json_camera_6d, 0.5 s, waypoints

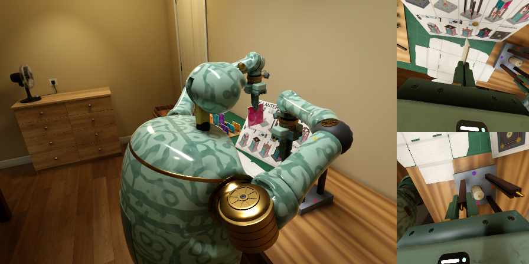R 337 87 969, 5 92 39, 90 -21 39, 17. L 268 -118 1178, 11 90 42, 43 34 -84, 2. Base. Camera 660, -6 -92 -39
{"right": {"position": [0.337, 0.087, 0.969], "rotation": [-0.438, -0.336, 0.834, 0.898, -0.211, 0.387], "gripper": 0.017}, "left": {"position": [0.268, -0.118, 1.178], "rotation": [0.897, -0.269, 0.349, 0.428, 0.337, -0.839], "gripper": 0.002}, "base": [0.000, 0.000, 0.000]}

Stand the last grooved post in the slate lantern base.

{"right": {"position": [0.338, 0.095, 0.972], "rotation": [-0.424, -0.334, 0.842, 0.904, -0.206, 0.374], "gripper": 0.000}, "left": {"position": [0.267, -0.117, 1.178], "rotation": [0.899, -0.269, 0.345, 0.424, 0.336, -0.841], "gripper": 0.000}, "base": [0.000, 0.000, 0.000]}
